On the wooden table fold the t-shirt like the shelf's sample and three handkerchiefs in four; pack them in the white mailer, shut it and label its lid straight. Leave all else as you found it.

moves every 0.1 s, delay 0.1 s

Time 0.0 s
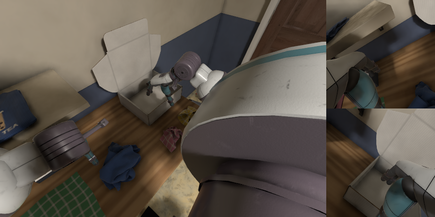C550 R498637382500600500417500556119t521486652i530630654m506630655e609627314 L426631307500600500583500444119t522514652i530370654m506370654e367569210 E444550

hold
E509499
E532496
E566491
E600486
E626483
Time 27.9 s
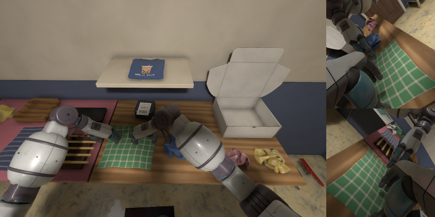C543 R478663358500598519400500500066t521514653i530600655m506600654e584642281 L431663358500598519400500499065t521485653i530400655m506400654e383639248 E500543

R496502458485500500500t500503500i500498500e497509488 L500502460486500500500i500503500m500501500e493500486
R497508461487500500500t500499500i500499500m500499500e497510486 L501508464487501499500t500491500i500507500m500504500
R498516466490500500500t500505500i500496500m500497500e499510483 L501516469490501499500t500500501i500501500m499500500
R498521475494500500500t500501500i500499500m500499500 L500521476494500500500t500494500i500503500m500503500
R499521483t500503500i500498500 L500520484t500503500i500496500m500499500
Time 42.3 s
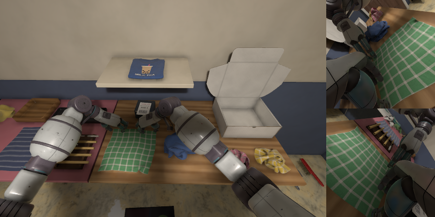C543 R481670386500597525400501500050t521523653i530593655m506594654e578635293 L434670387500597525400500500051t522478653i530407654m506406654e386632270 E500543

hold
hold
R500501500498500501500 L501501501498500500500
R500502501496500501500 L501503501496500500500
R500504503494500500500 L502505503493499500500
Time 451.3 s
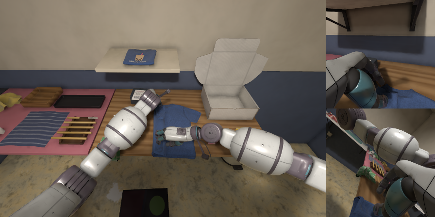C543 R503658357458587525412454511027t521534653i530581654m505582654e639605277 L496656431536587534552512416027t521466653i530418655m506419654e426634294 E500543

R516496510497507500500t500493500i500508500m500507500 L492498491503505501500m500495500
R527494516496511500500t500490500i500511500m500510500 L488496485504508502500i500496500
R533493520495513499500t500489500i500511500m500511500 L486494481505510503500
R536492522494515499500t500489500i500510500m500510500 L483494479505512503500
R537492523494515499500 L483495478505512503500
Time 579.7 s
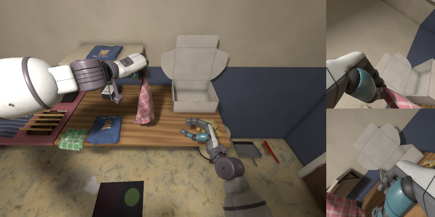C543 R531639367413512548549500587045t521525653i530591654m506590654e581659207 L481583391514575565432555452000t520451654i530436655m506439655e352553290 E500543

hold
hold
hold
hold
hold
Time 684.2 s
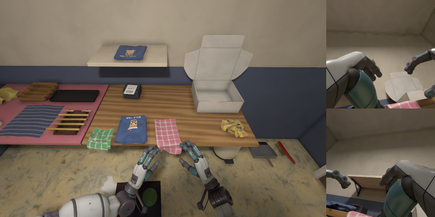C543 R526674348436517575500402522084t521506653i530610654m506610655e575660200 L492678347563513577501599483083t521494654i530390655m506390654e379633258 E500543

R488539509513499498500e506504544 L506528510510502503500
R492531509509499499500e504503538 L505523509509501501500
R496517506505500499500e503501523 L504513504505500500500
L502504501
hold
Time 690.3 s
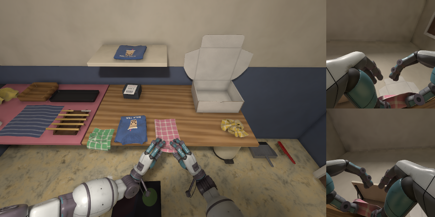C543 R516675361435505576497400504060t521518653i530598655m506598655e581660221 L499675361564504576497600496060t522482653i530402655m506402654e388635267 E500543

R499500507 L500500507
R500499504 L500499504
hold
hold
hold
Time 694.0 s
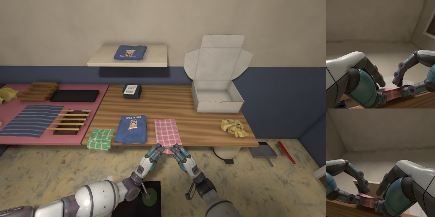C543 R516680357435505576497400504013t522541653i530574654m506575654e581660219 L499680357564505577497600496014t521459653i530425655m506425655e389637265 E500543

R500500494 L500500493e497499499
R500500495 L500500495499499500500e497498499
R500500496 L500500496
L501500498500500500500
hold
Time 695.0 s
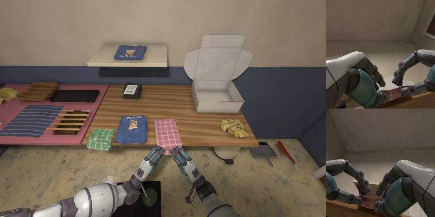C543 R516681354436505576497400504018t521539653i530577654m506577654e580660216 L499681354564506577496600496015t521460653i530424655m506424655e389637264 E500543

R500507498t500489500i500511500m500511500 L500507498t500511500i500490500m500490500
R500508496t500488500i500511500m500511500 L500508496t500512500i500489500m500489500
R501508496t500488500i500512500m500511500 L500508496i500492500
R503508495t500488500i500511500m500511500 L499508495
R503506495 L499507495
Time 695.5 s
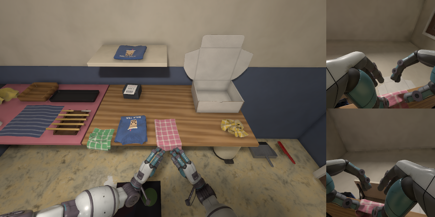C543 R517685352436505577497400504051t521522653i530594654m506594654e580660216 L499685352564505577497600496043t521474653i530411655m506410655e390638263 E500543

R503506494 L499506494
R504506494 L499506494
R505506494 L499506494
R505505494 L499505494
R506504495 L500504494
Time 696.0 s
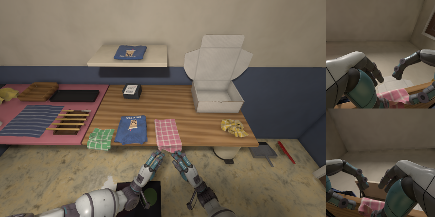C543 R519688349436505577497400504060t521518653i530598654m506598654e580660215 L499688349564505577497600496043t521474653i530410655m506410655e391639261 E500543

R506503495 L500503495
R505502496 L500502496
R503501496e498501497 L500502497
R502501498 L500501498
hold
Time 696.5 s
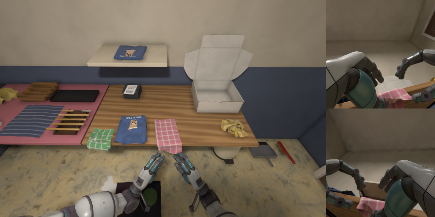C543 R521689347436505576497400504060t521518653i530598654m506598654e581660213 L499689347564505577497600496043t521474653i530410655m506410655e391640260 E500543

hold
hold
hold
hold
hold
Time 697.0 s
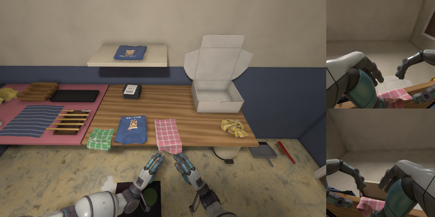C543 R521689347436505577497400504060t521518653i530598654m506598654e581660213 L499689347564505577497600496043t521474653i530410655m506410655e391640260 E500543

hold
hold
hold
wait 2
L500501501502499499500
L501501501504498499500t501504500i500496500m500496500
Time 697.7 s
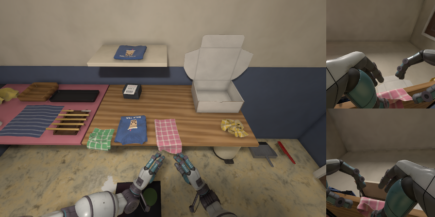C543 R521689347436505577497400504060t521518653i530598654m506598654e581660213 L498689347563504577497600497043t521474653i530410655m506410655e392640260 E500543

R500500500 L502502502507497499500t500507500i500493500m500493500
L501502503508495499500t500510500i500490500m500490500
L501503503509494499500t500511500i500489500m500489500
L502503503509495499500t500512500i500489500m500489500e520508505
L502503504509495499500t500512500i500489500m500489500
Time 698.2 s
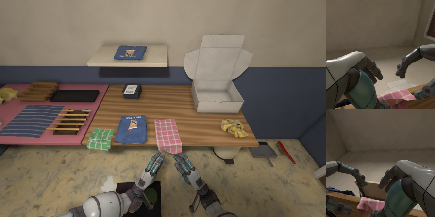C543 R521689347436505577497400504060t521518653i530598654m506598654e581660213 L499690349558493581498600510066t521485654i530399655m506399655e398644260 E500543

L502503504509495499500t500511500i500490500m500490500
L502503504508494499500
L501502506508494499500
L501502508508495499500
L501502510507496499500
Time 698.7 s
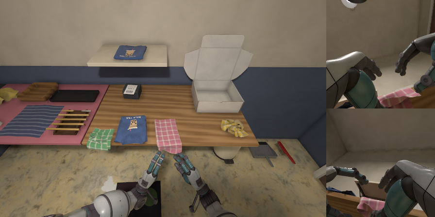C543 R521689347436505577497400504060t521518653i530598654m506598654e581660213 L499690352549477584499596527090t521498654i530387655m506387655e412648264 E500543

L501502512506496499500
L501501514505496499500
L501501514505497499500
L501502514505497500500
L501501513503497500500
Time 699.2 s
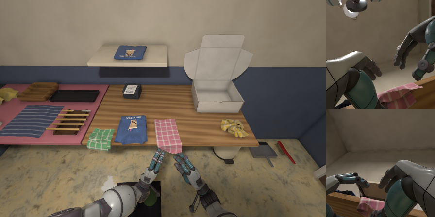C543 R521689347436505577497400504060t521518653i530598654m506598654e581660213 L499691358544468584498593537090t521498653i530387655m506387655e425650269 E500543

L500500513
L499499514
L500499513500500500500
L500499511
L500500508
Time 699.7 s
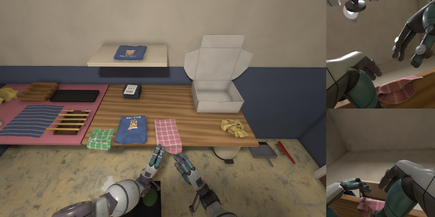C543 R521689347436505577497400504060t521518653i530598654m506598654e581660213 L499690365543467584498592538090t521498653i530387655m506387655e431649272 E500543

L500500504
hold
hold
Lt500498500i500501500m500503500
Lt500494500i500505500m500507500
Lt500491500i500508500m500510500
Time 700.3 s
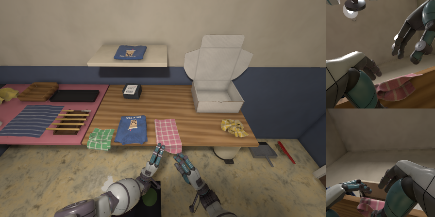C543 R521689347436505577497400504060t521518653i530598654m506598654e581660213 L499690366543467584498593538089t521497653i530387655m506388655e432649273 E500543

L500500499t500489500i500510500m500511500
L500499499t500490500i500510500m500511500
L500498499t500490500i500510500m500511500
L500498499t500491500i500511500m500511500
L500498498t500491500i500511500m500511500
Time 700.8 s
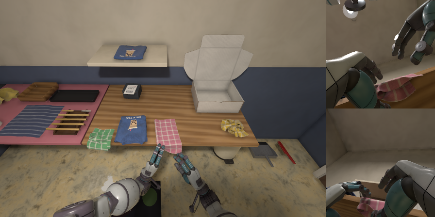C543 R521689347436505577497400504060t521518653i530598654m506598654e581660213 L499690366543467584498593538059t521483654i530402655m506405655e431649273 E500543

Lt500491500i500511500m500512500
L500499499t500490500i500511500m500512500
L500500499t500490500i500511500m500511500
L500501499t500489500m500501499
L501502499t500489499i500507499
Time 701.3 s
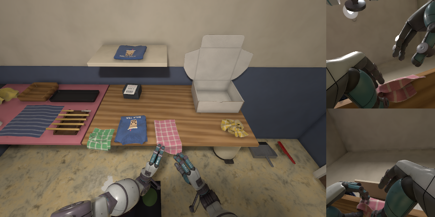C543 R521689347436505577497400504060t521518653i530598654m506598654e581660213 L499689365543467584498592538030t521469654i530419655m506417657e430649272 E500543

L501503499t500496498i500505498m500508497
L500502499t501496498i500506498m500509498
L500502498t501498499i500505499m500509499
L500502498t501497499
L500502498t500497500i500503500
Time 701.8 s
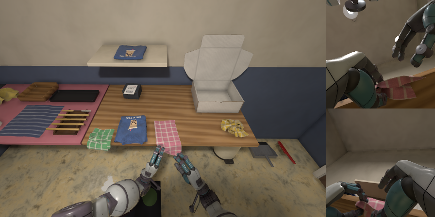C543 R521689347436505577497400504060t521518653i530598654m506598654e581660213 L499690364543467584498593538013t522460652i530428653m506426654e431649272 E500543

L500502499t500495499i500503499m500503499
L500502499t500495499i500504499
L500502499t500494499i500504499m500504499
L500502499t500494499i500504499
L501502499t500496499
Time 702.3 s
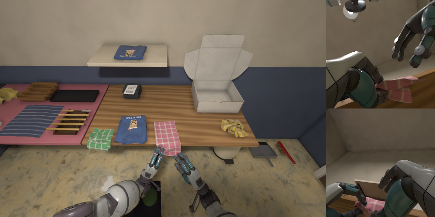C543 R521689347436505577497400504060t521518653i530598654m506598654e581660213 L499691364543467584498593538004t522455651i530431653m506430653e432650272 E500543

L500502499t500498500i499503500
L500502499t500501500i499501500
L500503499t500502501m500500501
Lt500503501i500500501
L500502499t500503501i500499501
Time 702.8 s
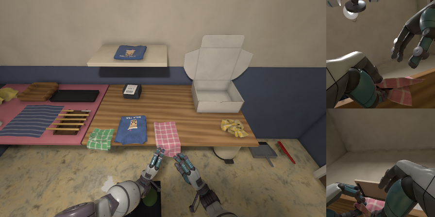C543 R521689347436505577497400504060t521518653i530598654m506598654e581660213 L500693363543467584498593538004t522456652i529432653m506430653e433650272 E500543

L500502499
L500503499m500501501
hold
Lt500501500
Lt500501501
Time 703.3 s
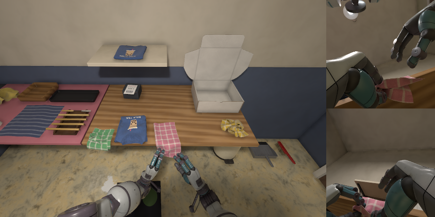C543 R521689347436505577497400504060t521518653i530598654m506598654e581660213 L500693363543467584498593538007t522458652i529431654m506431655e434650272 E500543

hold
hold
hold
Lt500499500i501501500m500501500
hold
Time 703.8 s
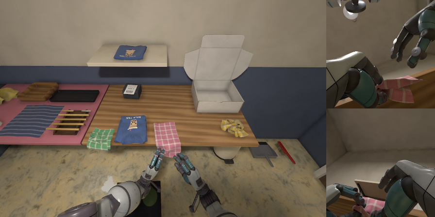C543 R521689347436505577497400504060t521518653i530598654m506598654e581660213 L500693363543467584498593538007t521459653i529431654m506431655e434650272 E500543

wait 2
Lt500499500m500501500
Lt500495499i499503499m500502499
Lt501490497i499506498m500504498
Lt501486496i499509497m500505498
hold
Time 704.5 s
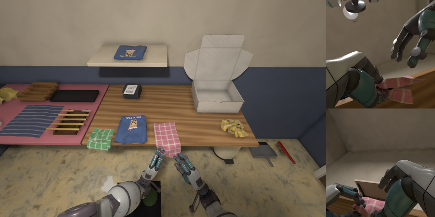C543 R521689347436505577497400504060t521518653i530598654m506598654e581660213 L500693363543467584498593538000t522454652i529434654m506434654e434650272 E500543

hold
Li500508498m500503499
Li500509497
Lt501489496m500504498
hold
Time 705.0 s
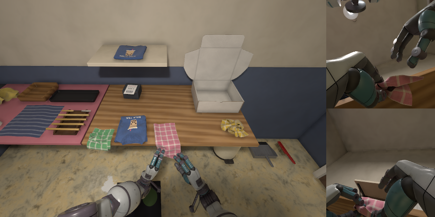C543 R521689347436505577497400504060t521518653i530598654m506598654e581660213 L500693363543467584498593538000t522454652i530434654m506435654e434650272 E500543

Lt501488496
hold
hold
hold
hold
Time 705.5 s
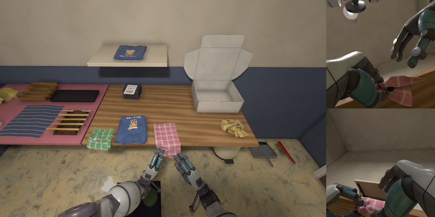C543 R521689347436505577497400504060t521518653i530598654m506598654e581660213 L500693363543467584498593538000t522454652i530434654m505436653e434650272 E500543

R502500499t500498500i500502500m500502500 L500498498498501501500e487498500
R504500497t500495500i500506500m500506500 L499495495497502501500e475497497
R506501495500499500500t500492500i500508500m500508500 L498492492495503501500e464497492
R507502494 L499491489494504501500e460497489
R507501494 L499489489493505502500e458494490
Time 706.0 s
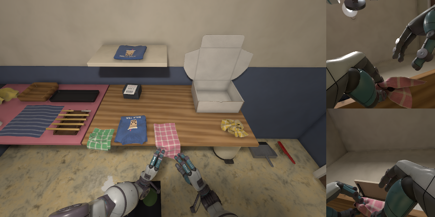C543 R523690346435505576497400504072t521512653i530604654m506604654e583660212 L500692360545472585498595532000t522454652i530434654m505436653e421649269 E500543

R506500495 L499488490492505502500e461492491
R505500496 L499488491492505501500e464491492
R504501496 L499489491492506501500e467490494
R503502496 L499489491492506501500
R503500497 L499488492492506501500
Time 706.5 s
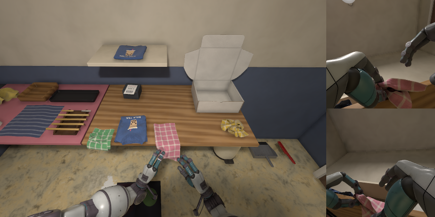C543 R525690343435505576497400504076t521510653i530606654m506606654e584659210 L500687356552485584497598519000t522454652i530434654m505436653e406645265 E500543

L499489493491506501500
R501500498 L498489494491505501500
L499487496492505501500
L499489496492505500500
L499490497493504500500
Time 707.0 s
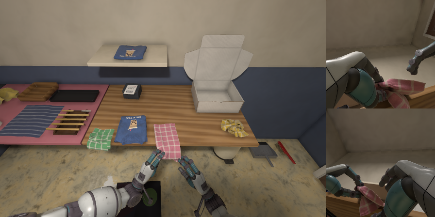C543 R526690342435505576497400504076t521510653i530606654m506606654e585659209 L499681352561500579496600502000t522454652i530435654m505436653e390638262 E500543

L500493497495503500500
L500496499497502500500
hold
hold
hold
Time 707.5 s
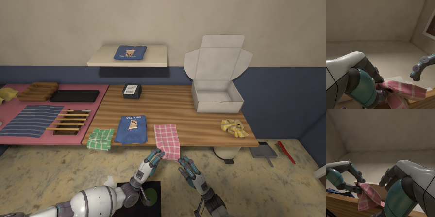C543 R526690342435505576497400504076t521510653i530606654m506606654e584659209 L499679351564506577496600495000t522454652i530435654m505436653e386636262 E500543

hold
hold
R498499502t500501500i500499500m500499500
R495498506t500498500i500503500m500503500
R492496510t500494500i500506500m500506500
R490495512t500490500i500510500m500510500
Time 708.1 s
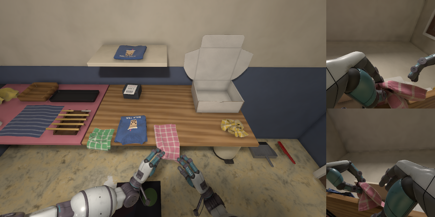C543 R525689344435505576497400504077t521509653i530607654m506607654e584659210 L499679351564506577496600496000t522454652i530435654m505436653e386636262 E500543

R489496513i500508500
R489497514
R489499514
R489500515
R489500515
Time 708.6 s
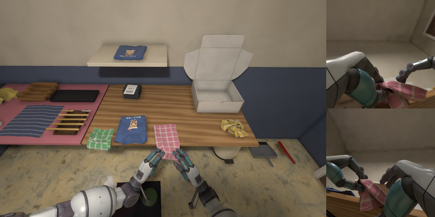C543 R519688352435505576497400504095t521500653i530616654m505616654e580660217 L499679351564506577496600496000t522454652i530435654m505436653e386636262 E500543

R489500515
R490500515
R490499514
R492496512
R494493509
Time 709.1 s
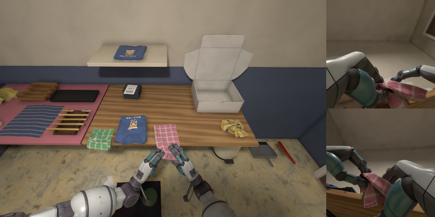C543 R513687359435505576497400504096t521500653i530616654m505616654e576661224 L499679351564506577496600496000t522454652i530435654m505436653e386636261 E500543

R498488506
R500484503
R501486501
R501490500
R500495501
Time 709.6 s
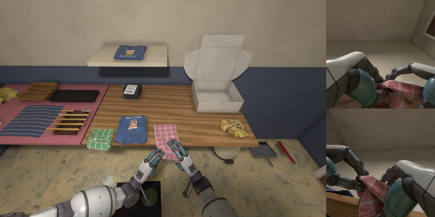C543 R513681361435505576497400504096t521500653i530616654m505616654e578661223 L499679351564506577496600496000t522454652i530435654m505436653e386636262 E500543

R500498501
hold
hold
R500498499t500506500i500495500m500496500
R501496499t500509500i500492500m500493500
R502494498t500512500i500489500m500490500
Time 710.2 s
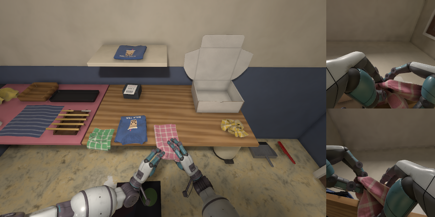C543 R513680361435505576497400504094t521501653i530615654m505615654e578661223 L499679351564506577496600496000t522454652i530435654m505436653e386636262 E500543

R502493497t500512500i500489500m500489500
R502494496t500512500i500489500m500489500
R503494496501501500500t500504500i500494500m500495500
R503494495t500503500i500495500m500495500
R503495494t500502500m500496500
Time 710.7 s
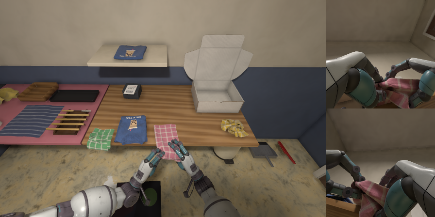C543 R514677359436505576497400503062t521517653i530599654m506600654e579660219 L499679351564506577496600496000t522454652i530435654m505436653e386636262 E500543

R503495493t500502500m500499500
R503495493t500500501m500499500
R502495493t500500501
R502496493t500505500i500496500m500497500
R502497493t500502500i500499500m500499500
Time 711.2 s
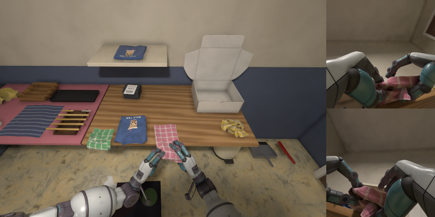C543 R516674356436505576497400503059t521518654i530597654m506598654e582660215 L499679351564506577496600496000t522454652i530435654m505436653e386636262 E500543

R501496493t500504499i500498500m500499500
R501495493t500499500i500502500
R500496492
R500497493
R500498495
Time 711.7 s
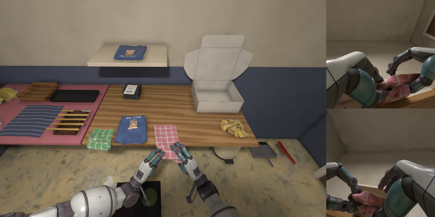C543 R516672352436505577497400503055t521520653i530596654m506596654e583659211 L499679351564506577496600496000t522454652i530435654m505436653e386636262 E500543

hold
hold
hold
R500501499500499501500t500504500i500497500m500497500
R500503497t500505500i500495500m500495500
R500504497499499500500t500505500
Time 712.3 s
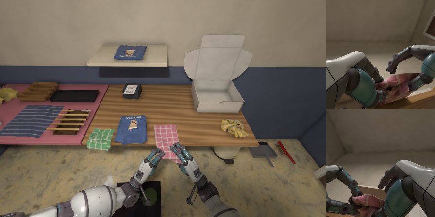C543 R516672351435504576497400503053t521521653i530595654m506595654e583659210 L499679351564506577496600496000t522454652i530435654m505436653e386636262 E500543

R500504497t500505500i500495500m500495500
R500503497t500504500i500496500m500495500
R500504496t500504500i500496500m500495500
R500503496t500504500i500496500m500495500
R500503497t500505500i500496500m500495500
